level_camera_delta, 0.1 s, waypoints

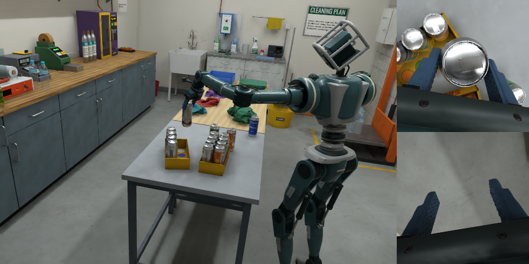R 795 626 2044, 0 100 0, -91 0 43, 68. L -20 553 1696, -31 91 26, 64 -1 77, 57. Base. Camera 1659, 3 39 92, 100 -7 0

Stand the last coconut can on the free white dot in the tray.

R501501500500501500500 L482540491500501500490 B501500500
